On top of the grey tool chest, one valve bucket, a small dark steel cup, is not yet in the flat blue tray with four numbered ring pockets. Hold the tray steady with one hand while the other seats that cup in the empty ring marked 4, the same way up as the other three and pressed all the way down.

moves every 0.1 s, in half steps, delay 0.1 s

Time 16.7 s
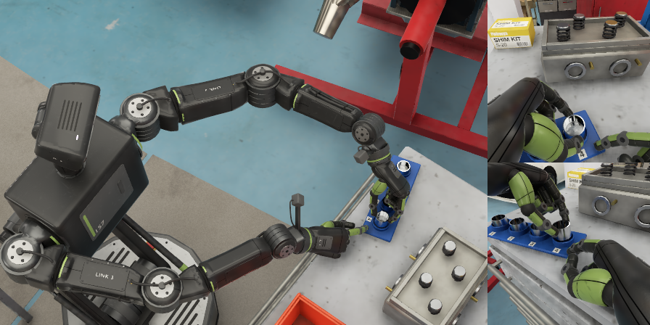C561 R537951453526577559594493468000t533578595i530610621m506540564r490538559l478538554e432911399 L564938456475583450410500544016t515475624i516432625m507455562r490457556l478458551e490904531

Rl500500501 L498516500
Ri498500500 L498512500
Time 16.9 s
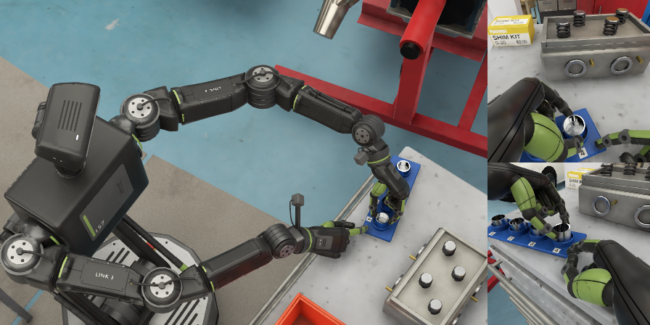C561 R537951453526577559594493468000t533578595i530610621m506540564r490538559l478538554e432911399 L564940456475583450410500544016t515475624i516432625m507455562r490457556l478458551e489905531

L498510498t502489498
R496508499502500502500 L498508498
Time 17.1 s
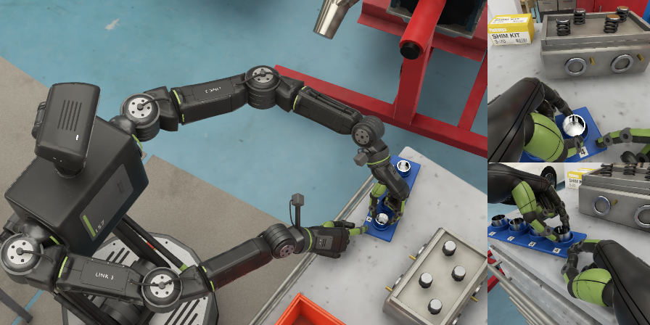C561 R537951453526577559594493468000t533578595i530610621m506540564r490538559l478537554e432911399 L564941456475583449410500544016t515474624i516432625m507455562r490457556l478458551e489906531

L498506500
Ri498500501
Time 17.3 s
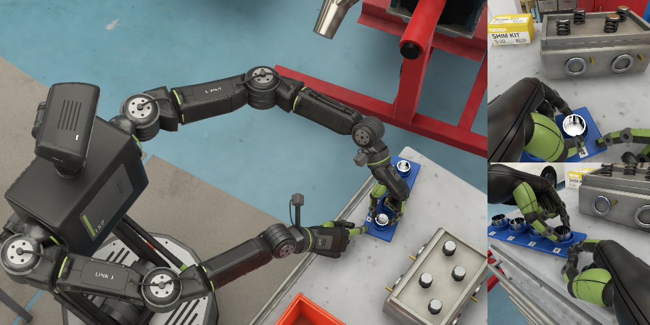C561 R536951453526577559594493468000t533578595i529610621m506540564r490538559l478538554e432911399 L564941456475583449410500544016t516475624i516432625m507455562r490457556l478458551e489906531

hold
Lt500492498i500508498
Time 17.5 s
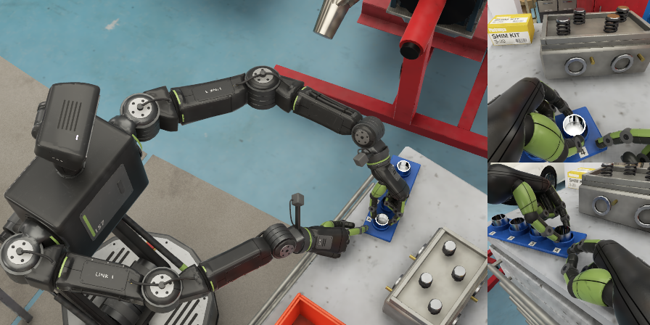C561 R536951453526577559594493468000t533578595i529610621m506540564r490538559l478538555e432911399 L564941456475583449410500544016t516474624i516432625m507455562r490457556l478458551e489906531

Ri498501500 Lt500497500i500503500
Ri498502499 L498506500502502500500t500501500i500499500
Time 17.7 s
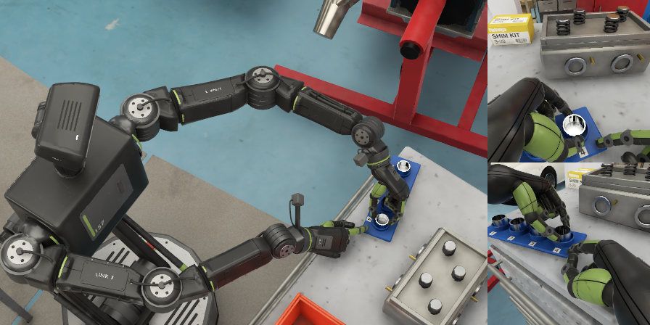C561 R536951453526577559594493468000t533578595i529610622m506540564r490538559l478538555e432911399 L564941456475583449410500544016t516475624i515432625m507455562r490457556l478458551e489906531

Ri498501499 Lt500503500i501497500
Ri498501499 Lt500505500i501495500
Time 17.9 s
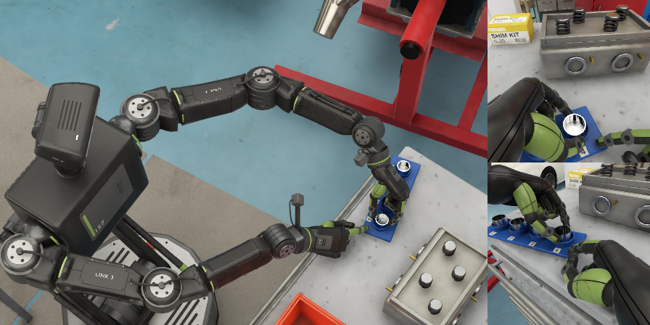C561 R536951453526577559594493468000t533578595i529611622m506540564r490538559l478538555e432911399 L564942456475583450411500545018t516476625i515430625m507455562r490457556l478458551e490906531

Ri498500500 Lt499507500i500493500m500501505r500500503l500501501
Ri498499500 Lt499505500i499493500m500502507r500501504l501502505
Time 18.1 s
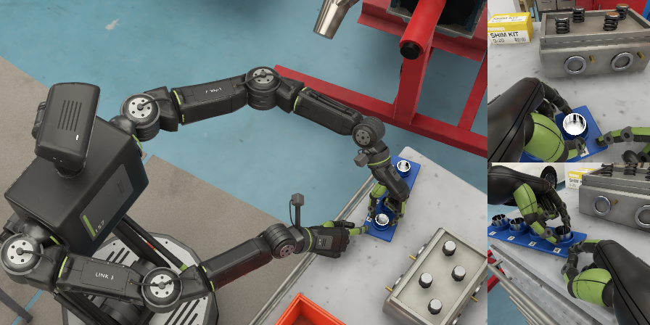C561 R536951453526577559595493468000t533578595i529611621m506540564r490538559l478538555e432911399 L564942456475583450411500545023t516479624i516427625m507455562r490457556l478458551e490906531

Li499498500m500501508r500502507l500501504
R498506500 L498498500m499500506r500501504l500501503
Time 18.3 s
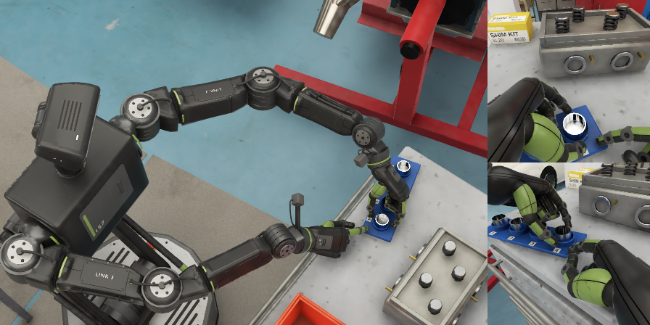C561 R536951453526577559595493468000t533578595i529611621m506540564r490538559l478538555e432911399 L564942456475583450411500545027t516482624i515423625m507457568r490458559l478460554e490906531

R496494499i498498501 L496484501m499500505r500499503l500500502
R493476496 L497468504t499506500i500495500m500500503r500500502
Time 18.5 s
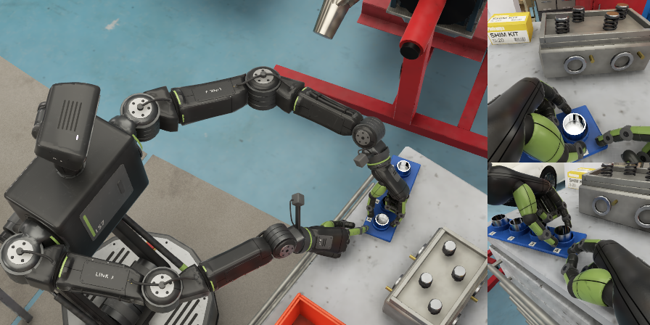C561 R537950453525577559594493468000t533578595i529611621m506540564r490538559l478538555e432911399 L564942456474583450411500545027t516482624i515424625m506457572r490459562l478460556e490906531

R484454490 L496450511t499518500i500482500r500500502l501500502
R476440487i501500500 L489440522t500521500i500479500
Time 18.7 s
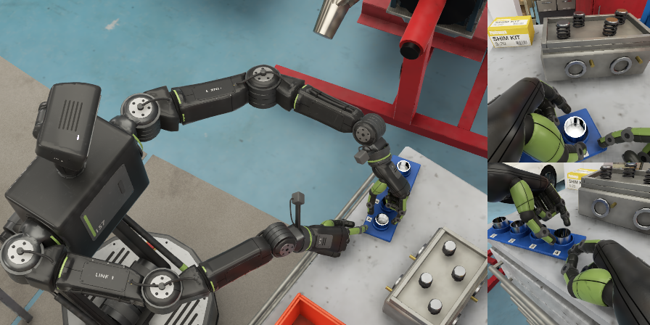C561 R536947453525577559594494468000t533578595i527609622m506540564r490538559l478538555e432910398 L564938457474583450411500545032t515486625i515421625m506457574r490459564l478460557e489905531

R467438481 L487438534r500501501l500500502e490470529
R461442480 L487444540r500501501
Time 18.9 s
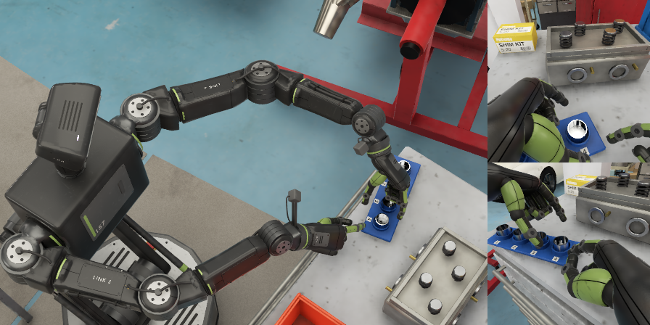C561 R533941451525577559594494468000t533578595i528609622m506540564r490538559l478538555e432907393 L563931460475583450411500545055t515501625i515405626m506457574r490459565l479460558e489902533

R456448474i501501500 L487450544r500501501l500500501
R456454474 L487454544
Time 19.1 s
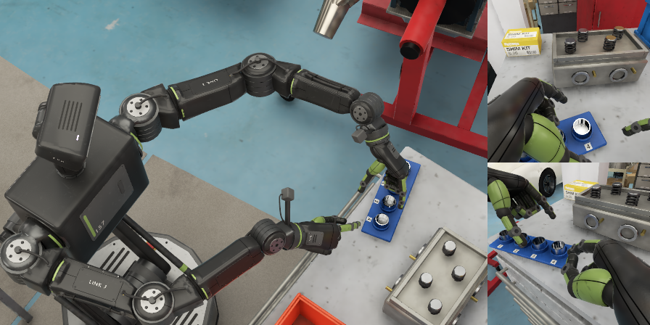C561 R529934449525577559594494468000t533578595i528609622m506540564r490538559l478538555e430903387 L562925465475583450411500545060t515505624i515402625m506457574r490460565l478460559e488899536

R460462475 L485460542
R466470478e483476462 L486470536
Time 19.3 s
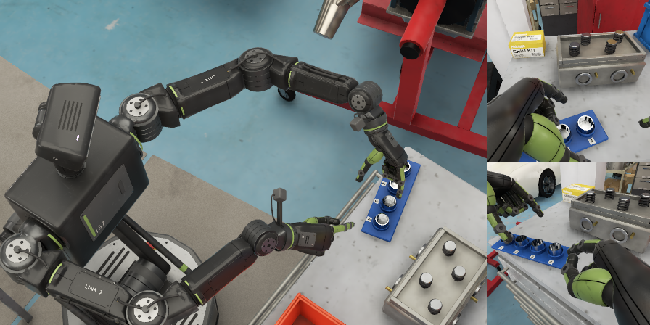C561 R525930446525576559594494467000t533578595i529610622m506540564r490538559l478538555e428901381 L561920470475583450411500545061t515505624i515402625m506457574r490460566l478460559e486898540

R478486487e492482482 L492484521
hold
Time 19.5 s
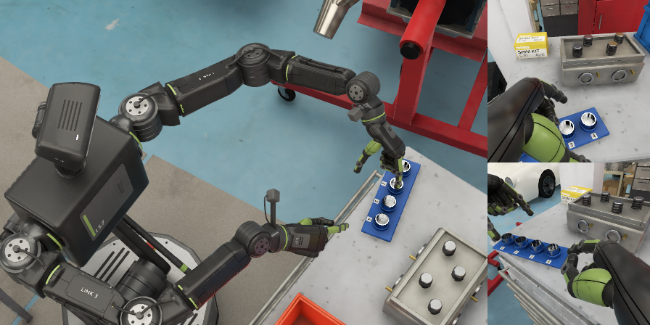C561 R522926444525577559594494467000t533578595i529610622m506540564r490538559l478538555e426898377 L560917473475583450411500545061t515505624i515402625m506457574r490460566l478460559e485897542

hold
hold
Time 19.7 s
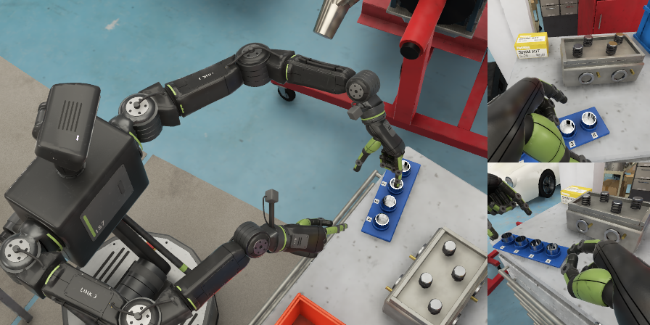C561 R522927444525577559594494468000t533578595i529610622m506540564r490538559l478538555e425898376 L560917473475583450411500545061t515505624i515402625m506457574r490460566l478460559e485897543

hold
hold
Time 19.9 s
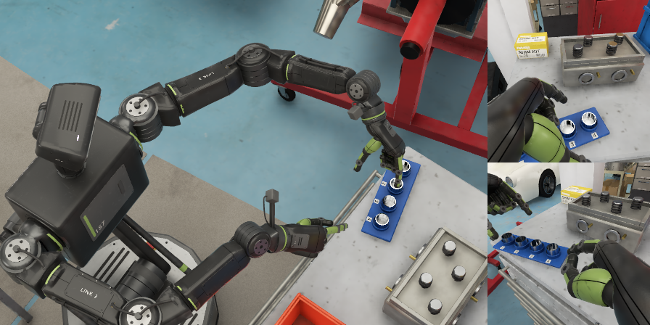C561 R522927444525577559594494468000t533578595i529610622m506540564r490538559l478538555e425897376 L560917473475583450411500545061t515505624i515402625m506457574r490460566l478460559e485897542

hold
hold
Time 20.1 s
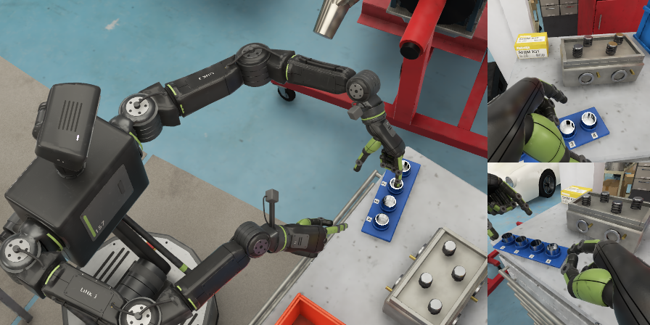C561 R522927444525577559594494468000t533578595i529610622m506540564r490538559l478538555e425897376 L560917473475583450411500545061t515505624i515402625m506457574r490460566l478460559e485897542

hold
hold
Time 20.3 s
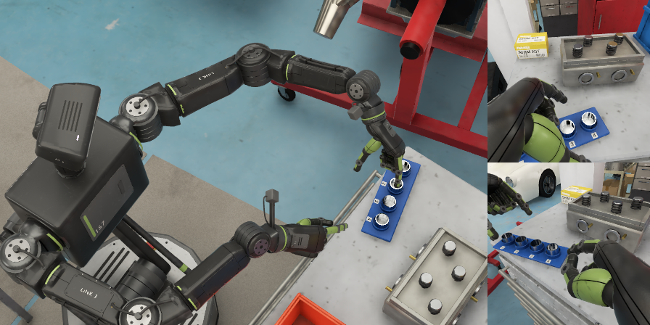C561 R522927444525577559594494468000t533578595i529610622m506540564r490538559l478538555e425897376 L560917473475583450411500545061t515505624i515402625m506457574r490460566l478460559e485897542

hold
hold
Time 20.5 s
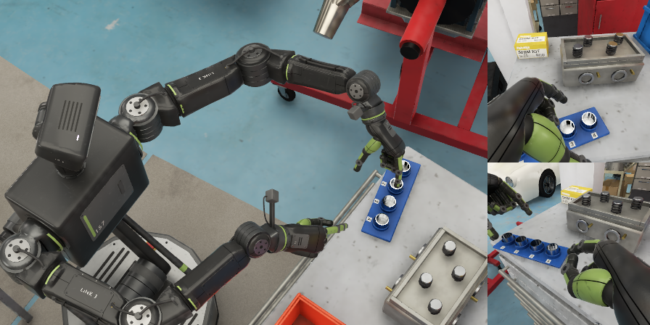C561 R522927444525577559594494468000t533578595i529610622m506540564r490538559l478538555e426897376 L560917473475583450411500545061t515505624i515402625m506457574r490460566l478460559e485897542

hold
hold
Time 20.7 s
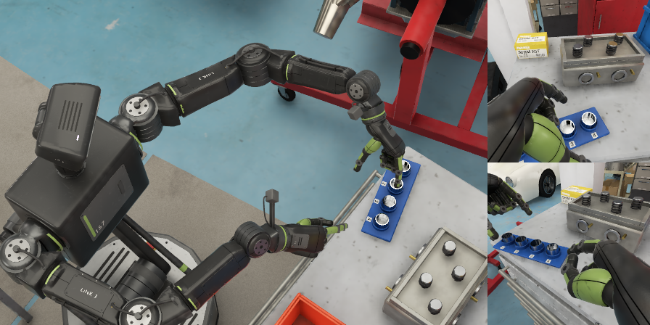C561 R522927444525577559594494468000t533578595i529610622m506540564r490538559l478538555e426897376 L560917473474583450411500545061t515505624i515402625m506457574r490460566l478460559e485897542

hold
hold
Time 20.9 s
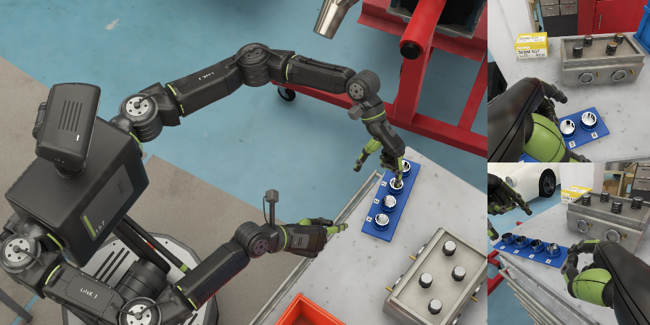C561 R522927444525577559594494468000t533578595i529610622m506540564r490538559l478538555e426897376 L560917473474583450411500545061t515505624i515402625m506457574r490460566l478460559e485897542

hold
hold
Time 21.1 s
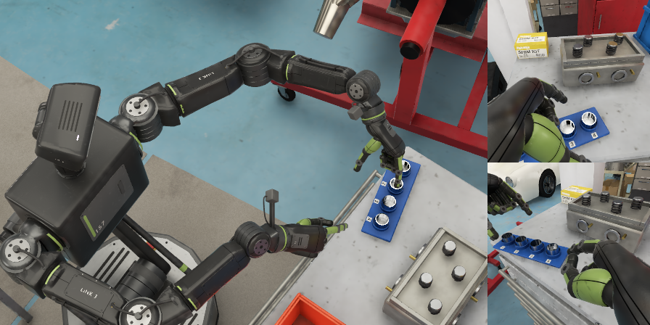C561 R522927444525577559594494468000t533578595i529610622m506540564r490538559l478538555e426897376 L560917473474583450411500545061t515505624i515402625m506457574r490460566l478460559e485897542

hold
hold
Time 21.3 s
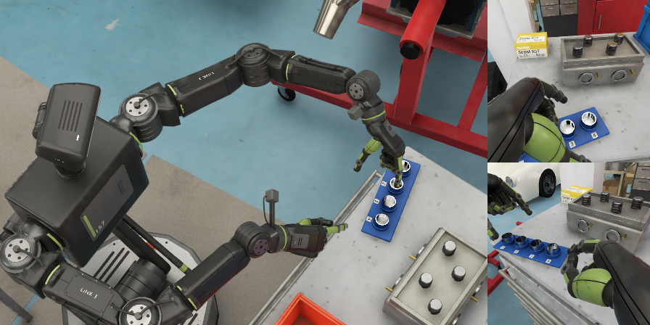C561 R522927444525577559594494468000t533578595i529610622m506540564r490538559l478538555e426897376 L560917473474583450411500545061t515505624i515402625m506457574r490460566l478460559e485897542

hold
hold
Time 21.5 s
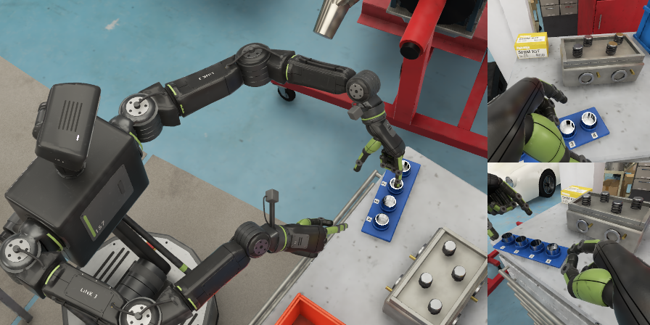C561 R522927444525577559594494468000t533578595i529610622m506540564r490538559l478538555e426897376 L560917473474583450411500545061t515505624i515402625m506457574r490460566l478460559e485897542

done
